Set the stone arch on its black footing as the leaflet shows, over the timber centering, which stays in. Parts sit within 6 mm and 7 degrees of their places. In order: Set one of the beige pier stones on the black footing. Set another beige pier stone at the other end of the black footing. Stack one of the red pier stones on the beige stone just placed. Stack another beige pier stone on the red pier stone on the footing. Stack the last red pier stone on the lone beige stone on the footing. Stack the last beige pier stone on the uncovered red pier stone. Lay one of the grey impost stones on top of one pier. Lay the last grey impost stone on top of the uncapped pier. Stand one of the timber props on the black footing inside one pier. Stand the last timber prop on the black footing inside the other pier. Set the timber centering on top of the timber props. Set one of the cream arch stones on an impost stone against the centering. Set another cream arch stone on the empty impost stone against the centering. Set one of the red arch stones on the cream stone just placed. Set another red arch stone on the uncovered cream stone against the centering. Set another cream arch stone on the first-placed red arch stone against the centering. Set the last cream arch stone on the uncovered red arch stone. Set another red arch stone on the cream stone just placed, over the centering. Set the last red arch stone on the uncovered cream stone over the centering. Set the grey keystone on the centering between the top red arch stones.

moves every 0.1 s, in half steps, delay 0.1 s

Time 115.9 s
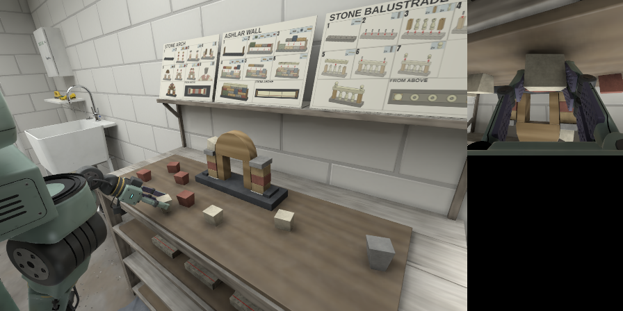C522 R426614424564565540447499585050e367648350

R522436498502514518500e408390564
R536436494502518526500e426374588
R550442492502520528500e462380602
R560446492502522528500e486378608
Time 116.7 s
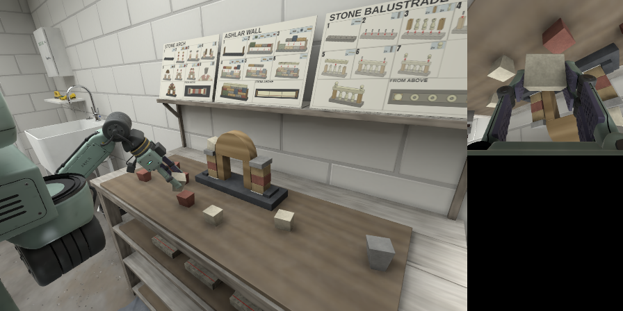C522 R445590421544585527475483595050e349595389

R576466494504522530500
R578468494504522528500e580376558
R576472496502520528500e584376542
R576470498502522530500e598392538
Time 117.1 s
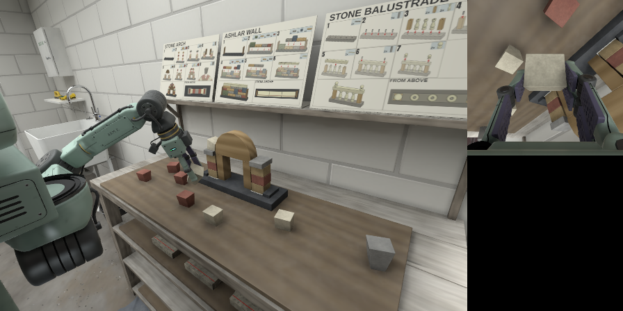C522 R462583419528593523496477597050e363565404

R576474500502522530500e612422536
R578476502502520528500e618436530
R580478504504520528500e620444520
R580478506504522530500e626450512
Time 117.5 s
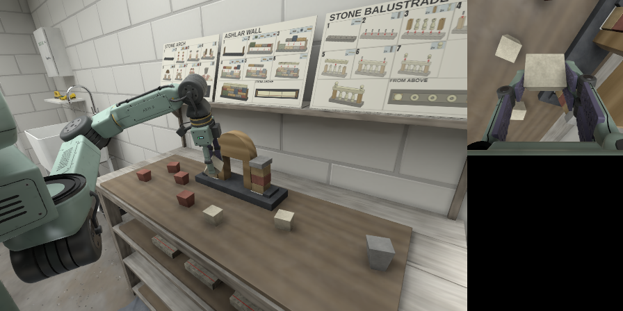C522 R479577419508598520517478596050e388545412

R580480512502522530500e626460504
R580482516502522530500e626468496
R578488522504522530500e622478488
R578492528504522530500e622486482
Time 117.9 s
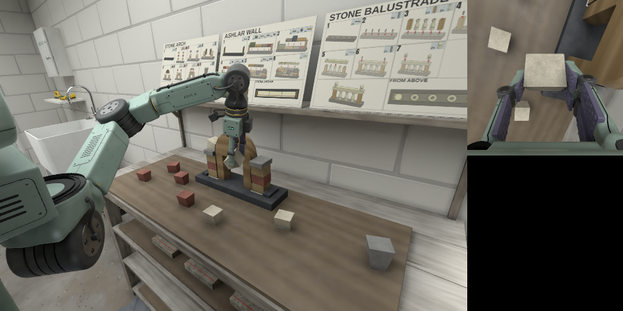C522 R497573421489597522537484591050e416536412

R574498536504522530500e616490474
R566502544504522528500e606486464
R554506550504520526500e592488460
R542508550504518522500e578496464
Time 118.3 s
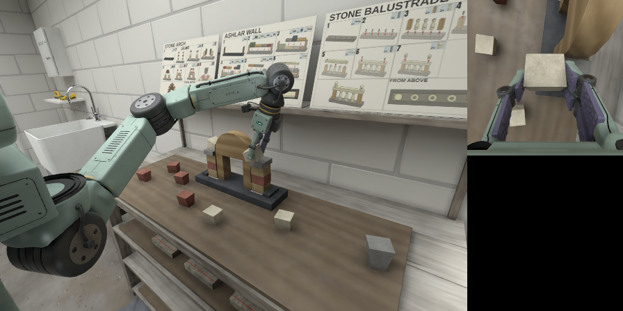C522 R513572428470592526554493584050e443533406

R526508540504514516500e552502476
R512506526502508510500e528504488
R504504514502504504500e512502496
hold
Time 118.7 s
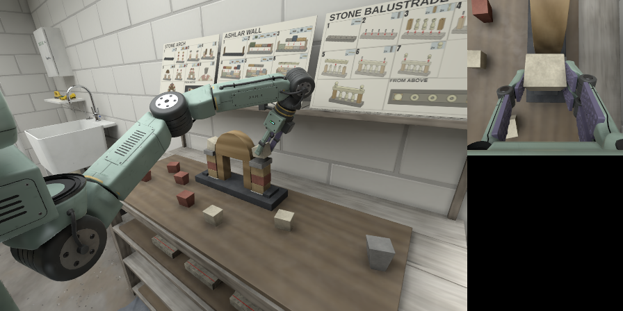C522 R520573436462587531563500578050e456533400

hold
hold
R496506504
R492512506498500502500
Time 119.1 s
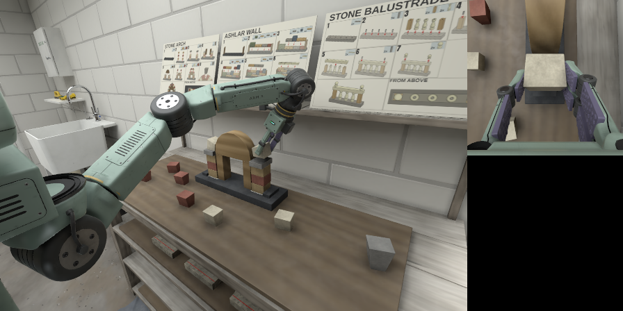C522 R520574437462587532563500577050e456533400

R490514508
R492512508
R494510506
R494508504
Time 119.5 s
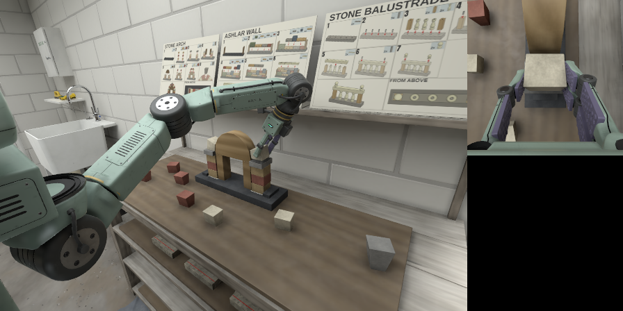C522 R518577439461587531563501577050e454534402

R496506502
R498504502500502500513
hold
R500500500500500500500
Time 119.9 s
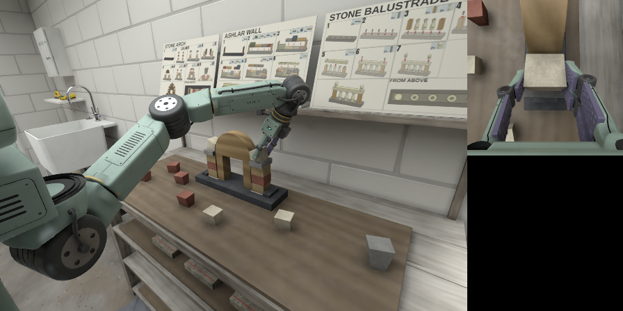C522 R517578439461587531564501577051e453535403

hold
hold
R506494496
R514486488
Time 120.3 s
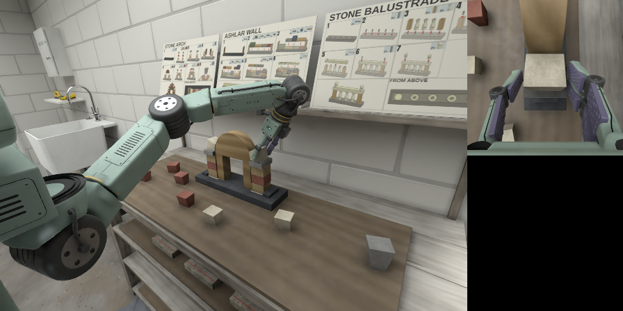C522 R517578439461587531564501577063e453535403

R528474478e528488476
R536462470500498498509e538476464
R528452470502490490500e518472470
R510450476506482480500
